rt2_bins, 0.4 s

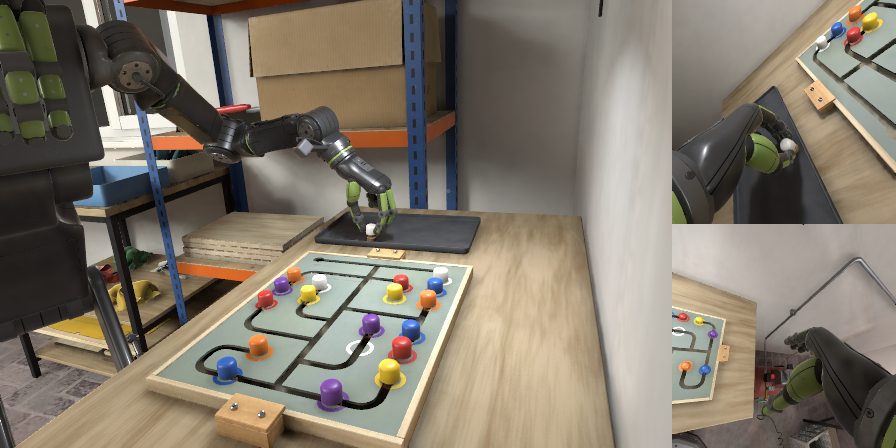R 511 10 312, 0 0 -100, 100 0 0, 96, tips 15 -12 123, 21 106 124, 4 106 125, -13 107 122, -28 104 102. L 300 543 39, 0 0 -100, -89 -45 0, 15, tips 15 -32 124, 23 -62 125, 6 -62 125, -10 -40 63, -21 -39 57. Base. Camera 945 -40 329, -75 58 -31, 63 77 -8

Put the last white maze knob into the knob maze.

0 128 128 128 128 128 128 0 128 128 128 128 128 128 128 128 128 128 128 128 128 128 128 132 87 160 128 128 128 255 128 129 129 128 128 128 128 128 128 128 128 124 128 128 125 128 128 128
